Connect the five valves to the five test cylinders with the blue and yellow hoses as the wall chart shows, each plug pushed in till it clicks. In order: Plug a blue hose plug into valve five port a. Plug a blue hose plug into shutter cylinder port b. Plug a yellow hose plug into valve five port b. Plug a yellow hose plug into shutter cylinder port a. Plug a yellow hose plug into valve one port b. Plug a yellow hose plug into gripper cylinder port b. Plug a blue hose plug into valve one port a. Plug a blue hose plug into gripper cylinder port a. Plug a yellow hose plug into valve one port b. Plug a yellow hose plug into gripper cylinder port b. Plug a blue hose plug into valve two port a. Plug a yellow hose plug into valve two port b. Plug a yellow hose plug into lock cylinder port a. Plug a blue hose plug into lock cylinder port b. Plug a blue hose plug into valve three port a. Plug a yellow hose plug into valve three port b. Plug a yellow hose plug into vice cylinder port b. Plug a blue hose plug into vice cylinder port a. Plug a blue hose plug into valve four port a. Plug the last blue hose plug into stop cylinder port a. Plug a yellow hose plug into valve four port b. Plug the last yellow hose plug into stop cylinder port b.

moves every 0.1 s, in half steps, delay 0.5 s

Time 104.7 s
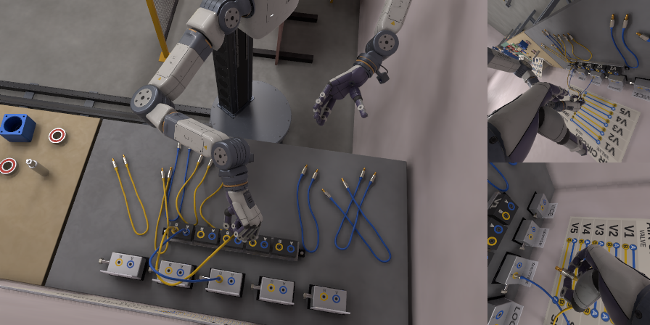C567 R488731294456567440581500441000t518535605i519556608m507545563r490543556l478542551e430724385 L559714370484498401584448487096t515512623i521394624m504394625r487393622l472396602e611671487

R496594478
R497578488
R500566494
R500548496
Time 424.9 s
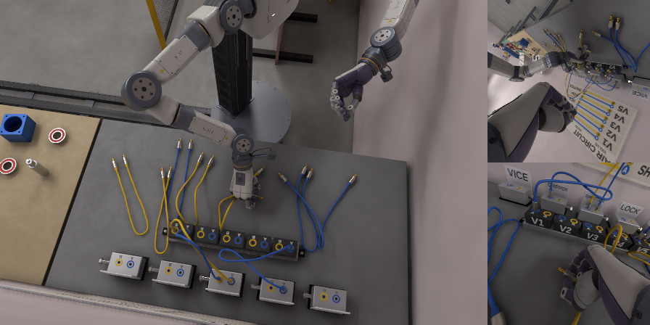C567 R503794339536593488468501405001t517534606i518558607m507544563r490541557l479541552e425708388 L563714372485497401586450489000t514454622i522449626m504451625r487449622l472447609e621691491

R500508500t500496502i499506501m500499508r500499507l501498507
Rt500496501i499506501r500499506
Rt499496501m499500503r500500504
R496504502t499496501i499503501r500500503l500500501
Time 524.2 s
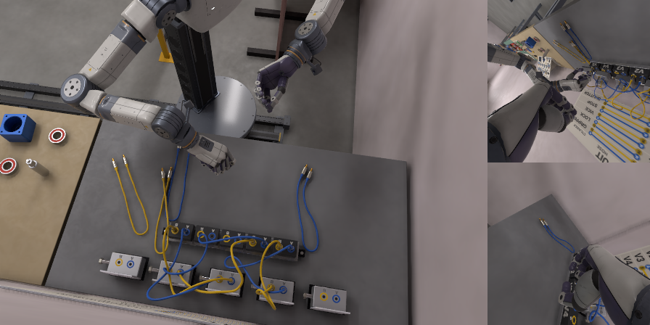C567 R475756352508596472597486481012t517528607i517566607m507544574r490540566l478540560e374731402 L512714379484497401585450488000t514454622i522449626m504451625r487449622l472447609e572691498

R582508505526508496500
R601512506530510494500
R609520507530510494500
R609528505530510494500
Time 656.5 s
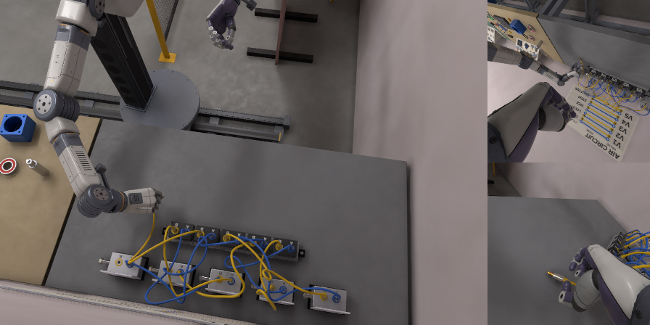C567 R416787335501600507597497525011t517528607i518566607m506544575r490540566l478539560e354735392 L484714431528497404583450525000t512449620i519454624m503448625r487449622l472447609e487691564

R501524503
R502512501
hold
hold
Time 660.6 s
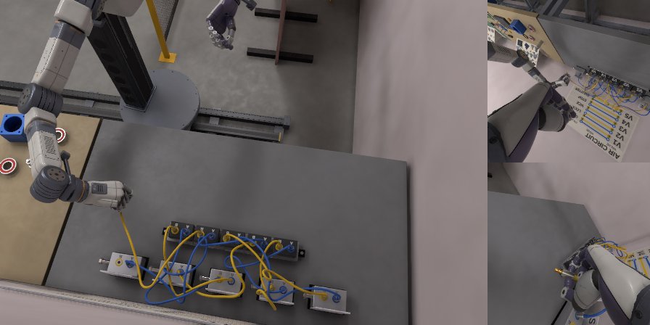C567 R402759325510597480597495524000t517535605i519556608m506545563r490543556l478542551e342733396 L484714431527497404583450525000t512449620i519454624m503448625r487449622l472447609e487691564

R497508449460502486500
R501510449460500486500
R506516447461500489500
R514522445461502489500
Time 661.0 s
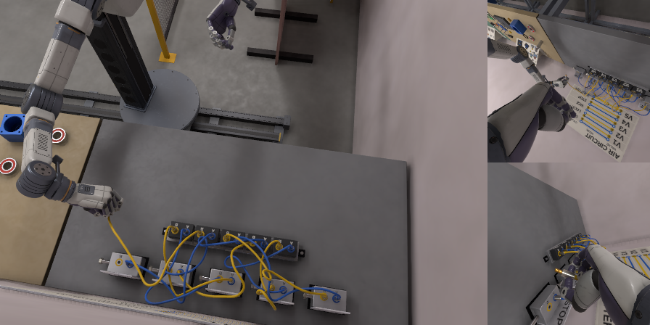C567 R398754315518587455596493526000t517535605i519556608m506545563r490543556l478542551e340739399 L484714431528497404583450525000t512449620i519454624m503448625r487449622l472447609e487691564

R521534442461502489500
R528544442464502488500t504516492i504483488
R524562456477500493500
R516572470
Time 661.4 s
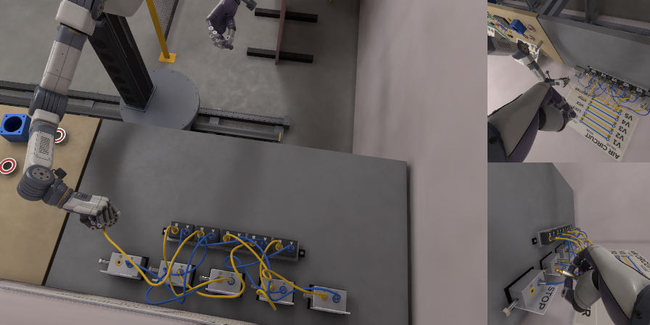C567 R397755305524572435596492526000t517535605i519557608m506545563r490543556l478542551e341745401 L484714431528497404583450525000t512449620i519454624m503448625r487449622l472447609e487691564

R502560475498500499500
R488542471
R481520471
R484506476
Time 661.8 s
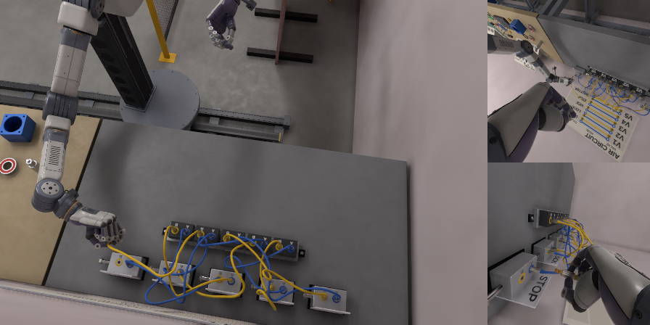C567 R401760292529548417595491528000t517535605i519557608m506545563r490543556l478542551e350750401 L484714431528497404582450525000t512449620i519454624m503448625r487449622l472447609e487691564

R489498485
hold
hold
hold
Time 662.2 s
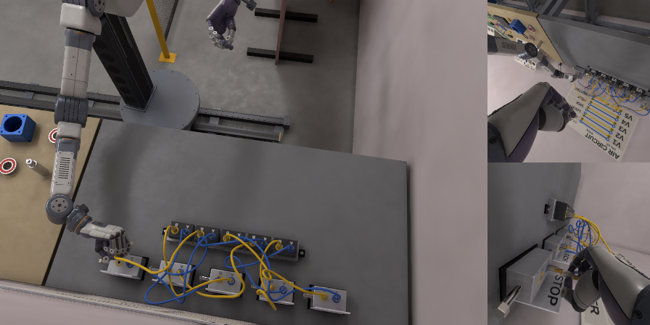C567 R402772285530544415595491529000t518535605i519556608m506545563r490543556l478542551e358748397 L484714431528497404583450525000t512449620i519454624m503448625r487449622l472447609e487691564

R500504500492502499500
R498508499486502497500
R498512499488502497500
R498510499
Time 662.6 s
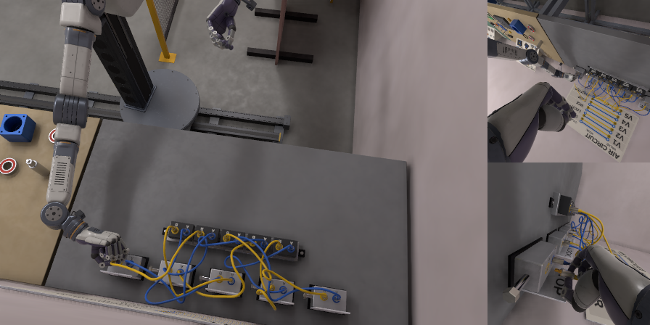C567 R400773282530544415595491529000t518535605i519556608m506545563r490543556l478542551e361742394 L484714431528497404583450525000t512449620i519454624m503448625r487449622l472447609e487691564

R500512500
R499512502
R499510502
R499510502
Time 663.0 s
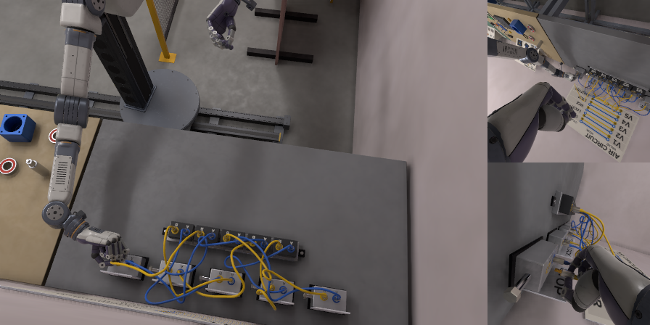C567 R400774282529540413595492529000t518535605i519556608m506545563r490543556l478542551e361745395 L484714431528497404583450525000t512449620i519454624m503448625r487449622l472447609e487691564

R500508500
hold
hold
R500502500501500503500
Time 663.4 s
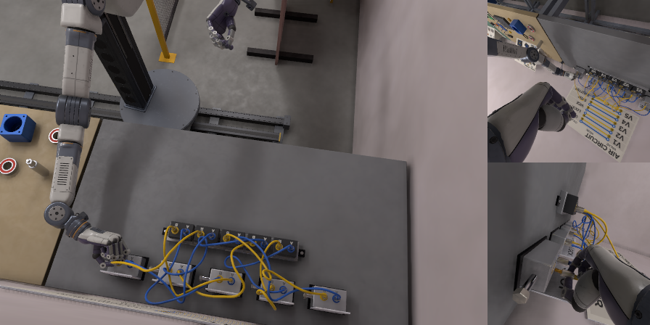C567 R399776282529537412596492528000t518535605i519556608m506545563r490543556l478542551e362745395 L484714431528497404583450525000t512449620i519454624m503448625r487449622l472447609e487691564

R501504503504498510500t503518491i504481486
R500508504510498519500
R500512504507498516500
R499516504503500508500
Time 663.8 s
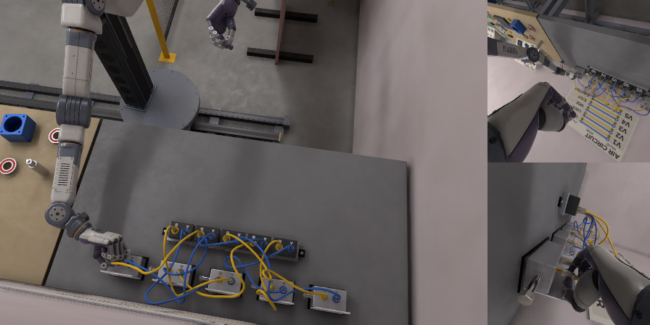C567 R399777282529537412596492528000t518535605i519556608m506545563r490543556l478542551e362745395 L484714431528497404583450525000t512449620i519454624m503448625r487449622l472447609e487691564

R497520501i504480485
R496520500
R494524500
R494528500
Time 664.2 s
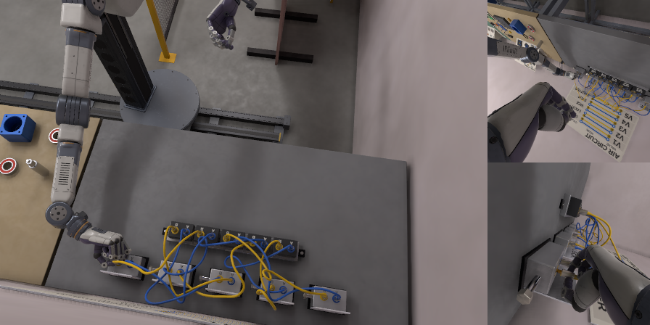C567 R400778282528540413596495529000t518535605i519556608m506545563r490543556l478542551e361745395 L484714431528497404583450525000t512449620i519454624m503448625r487449622l472447609e487691564

R494530500
R496534500
R496532499t503519489i504480486
R496534500
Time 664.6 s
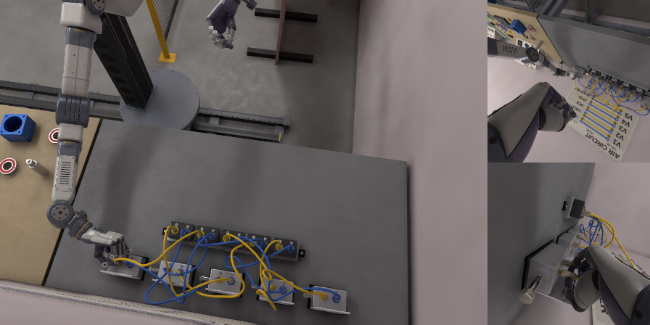C567 R400779283526543414596500529000t517536605i519557608m506545563r490543556l478542551e362744395 L484713432528496404583450526000t512449620i519454624m503448625r487449622l472447609e487691564

hold
R494530500
hold
hold
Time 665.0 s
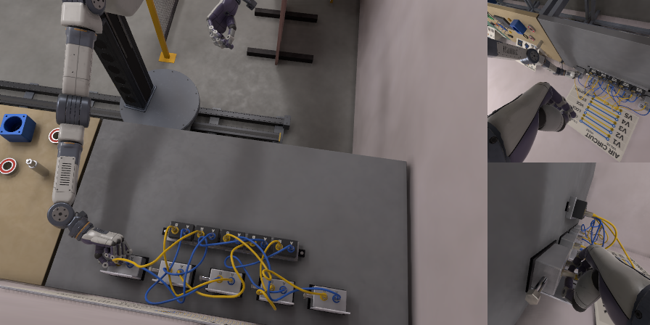C567 R399781282526543414596499529000t517536604i519557608m506545563r490543556l478542551e363743394 L484714432528496404583450526000t512449620i519454624m503448625r487449622l472447609e487691564

hold
R497514501i505478484
R502502501t505517492i505479485
R502500501t504512495i503485489m500499503r500499502l500499501
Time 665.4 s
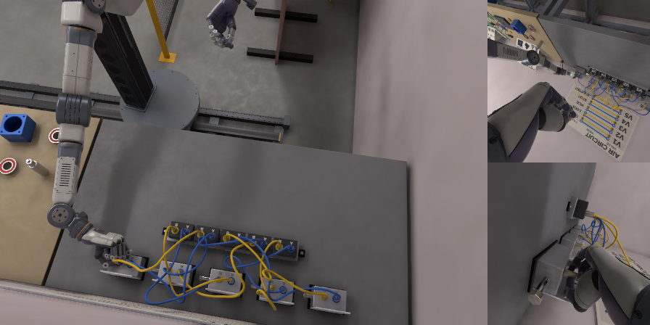C567 R399782282526543413596499529000t515537603i519557608m506545562r490543556l478542551e364741393 L484713432528496404583450526000t512449620i519454624m503448625r487449622l472447609e487691564

Rt503500502i501498496m500499504r500499504l501499503
Rt502493503i499507498m500499510r500497507l501498507
Rt502491503i499507498m500499508r500498508l500499505
Rt501492502i499506499m500500506r500499507
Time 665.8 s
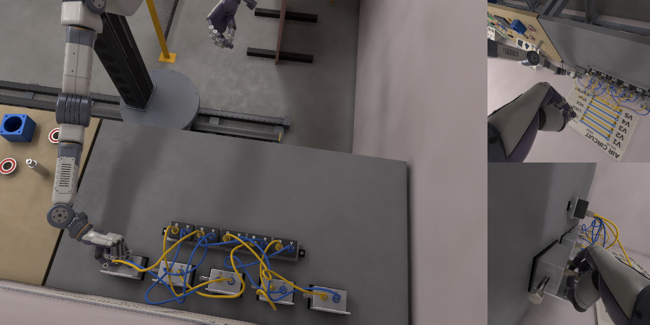C567 R399782282526543413596500528000t515538603i518557609m506545562r490543556l478542551e364742393 L484714432528496404583450526000t512449620i519454624m503448625r487449622l472447609e487691564

Rt500497500m500500505r500500503l500500502
Ri500501500m500500506
R503500499t500501499i500499500m499501507r500501501
R498494510t500501500m499501507l500500501
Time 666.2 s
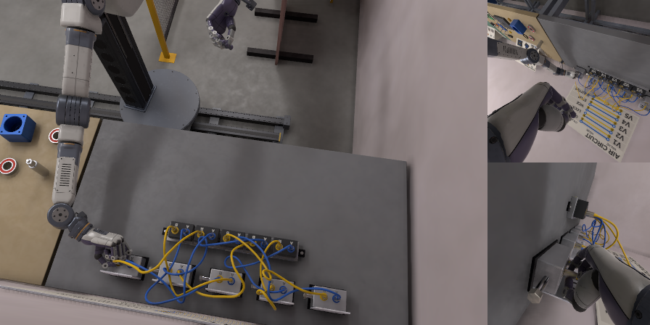C567 R399781282526544414596500529002t517535606i518560608m506544566r490541560l479540554e363743394 L484713431528497404583450525000t512449620i519454624m503448625r487449622l472447609e487691564

R495484524t499494500i499506500m499501507e449540529
R490468541t498484505i498518507m500501505r500500499e431548543
R488452556t498481513i497525517m500500499e425542547
R486438568503500499500t498476516i498521515m500500496
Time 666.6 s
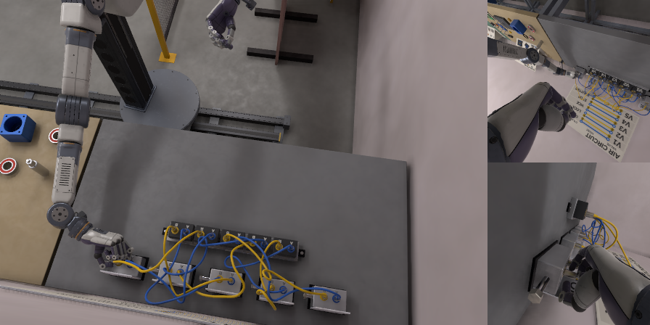C567 R399781283526544414596500529011t518528607i517566607m507543571r490540566l478540558e362744394 L484713432528497404582450525000t512449620i519454624m503448625r487449622l472447609e487691564

R486430572506498500500t500482512i500510508
R488424573507498503500t501491505i501505502
R491422572509500504500t500497501
R491420570512500503500
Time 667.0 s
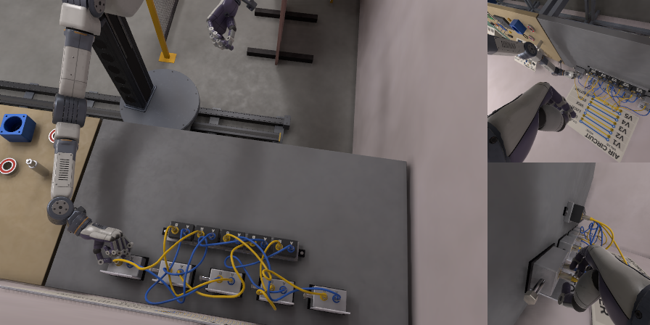C567 R398780286526544414596500529016t517525607i517569608m506544578r490541567l478540559e354751400 L484714431528497404583450525000t512449620i519454624m503448625r487449622l472447609e487691564

R491418570512500503500
R494418569512498503500
R494418569514498503500
R495418567514500503500
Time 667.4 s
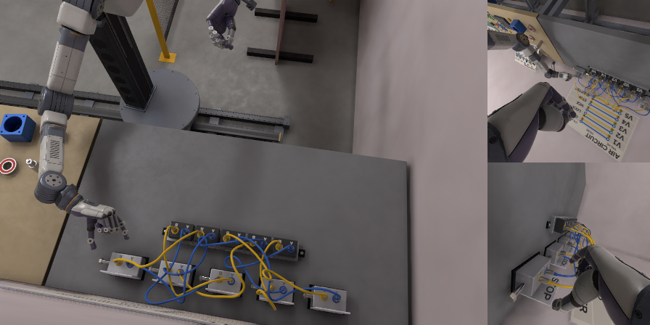C567 R395767300526547415596500529056t516498624i515594625m506544575r490540566l478540559e338755409 L484714431527497404583450525000t512449620i519454624m503448625r487449622l472447609e487691564

R495418567512500503500
R494422562512500503500
R497428557509500504500
R497436551507500503500
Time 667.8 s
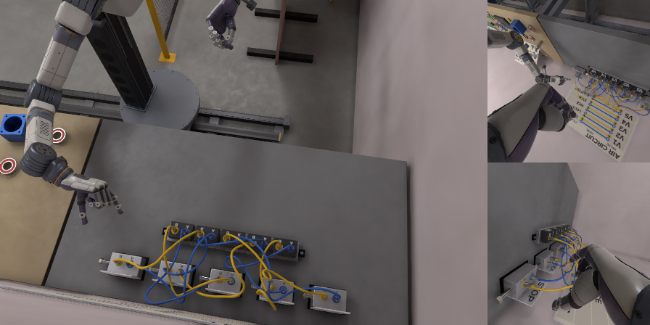C567 R393751315524553419596500529058t515497625i515597625m506544575r490540566l478540559e329753413 L484714431527497404583450525000t512449620i519454624m503448625r487449622l472447609e487691564

R496448542506498502500e493478491
R497456533506498500500
R498468525
R498482514
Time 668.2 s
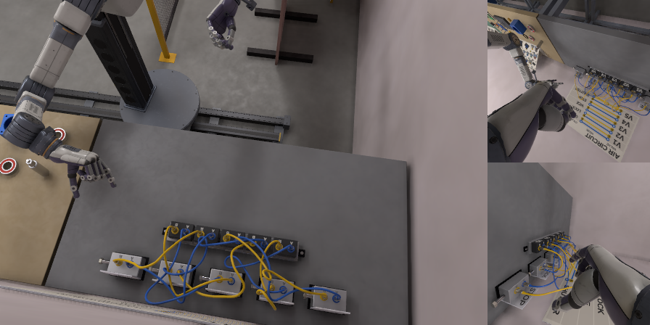C567 R392732330523561424596500529058t515497625i515597625m506544575r490540566l478540559e325748413 L484714431527497404583450525000t512449620i519454624m503448625r487449622l472447609e487691564

hold
hold
hold
hold
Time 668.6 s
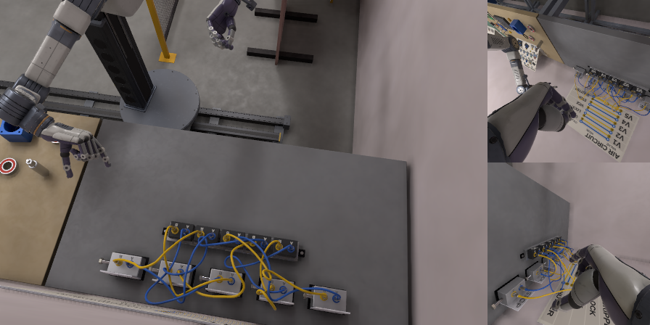C567 R391721340522565427596500529058t515497625i515597625m506544575r490540566l478540559e324744411 L484714431527497404583450525000t512449620i519454624m503448625r487449622l472447609e487691564

hold
hold
hold
hold
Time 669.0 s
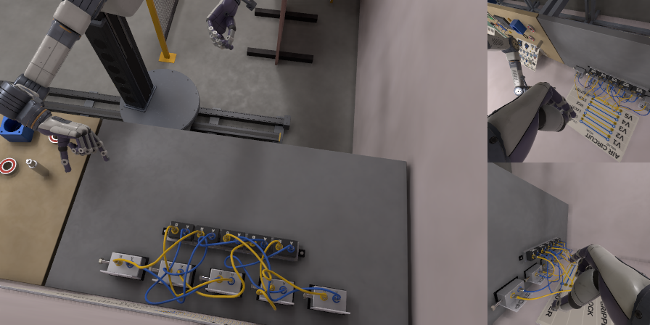C567 R391719342522565428596500529058t515497625i515597625m506544575r490540566l478540559e324743411 L484714431528497404583450525000t512449620i519454624m503448625r487449622l472447609e487691564

hold
hold
hold
hold
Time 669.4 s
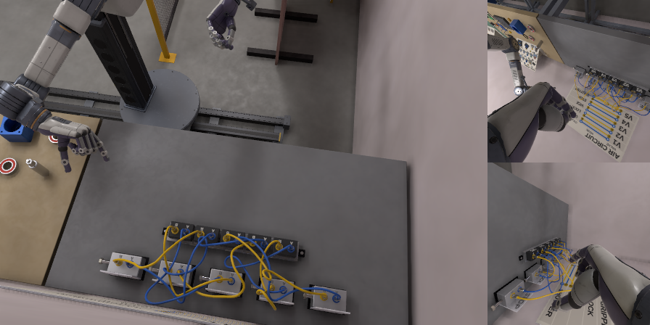C567 R391719342522565428596500529058t515497625i515597625m506544575r490540566l478540559e324743411 L484714431528497404583450525000t512449620i519454624m503448625r487449622l472447609e487691564

hold
hold
hold
hold
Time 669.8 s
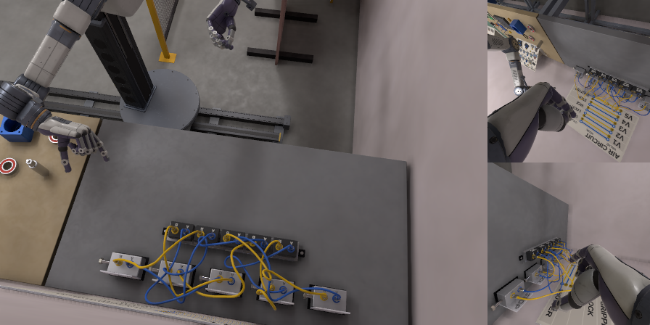C567 R391719342522565428596500529058t515497625i515597625m506544575r490540566l478540559e324743411 L484714431528497404583450525000t512449620i519454624m503448625r487449622l472447609e487691564

done
